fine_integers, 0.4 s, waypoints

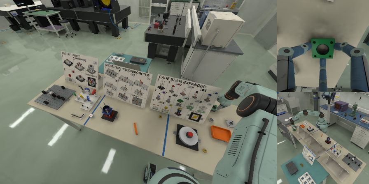R 622 -257 9, 1 -1 -100, 93 -37 1, 51, tips 0 -39 146, 32 20 146, -21 12 145. Base. Camera 41 234 699, 59 20 -78, 33 -95 0
62175,-25671,884,25906,17564,-26,5141,0,-3876,14625,3193,2009,14619,-2124,1244,14485,0,0,0

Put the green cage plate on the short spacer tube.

63149,-25064,9919,25901,17562,-26,3648,0,-2848,14352,2097,904,14222,-1334,750,14173,-7,18,0
